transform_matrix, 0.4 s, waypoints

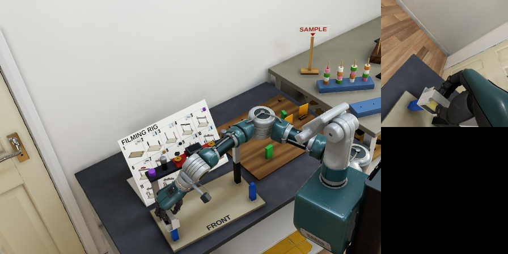R 488 304 924, 21 -3 -98, 33 94 4, 20, tips 15 29 124, 24 64 125, 6 65 125, -11 43 56, -22 42 51. Base. Camera -286 852 2085, 57 -52 -64, -73 -67 -11
matrix: -0.922 0.326 0.211 0.488 0.327 0.945 -0.029 0.304 -0.209 0.042 -0.977 0.924; gripper: 0.020; thumb: 0.015 0.029 0.124; index: 0.024 0.064 0.125; middle: 0.006 0.065 0.125; ring: -0.011 0.043 0.056; little: -0.022 0.042 0.051
base: 0.000 0.000 0.000

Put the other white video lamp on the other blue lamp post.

matrix: -0.922 0.324 0.211 0.465 0.325 0.945 -0.035 0.258 -0.210 0.036 -0.977 0.952; gripper: 0.026; thumb: 0.015 0.026 0.124; index: 0.024 0.067 0.125; middle: 0.006 0.068 0.125; ring: -0.011 0.041 0.062; little: -0.022 0.040 0.055
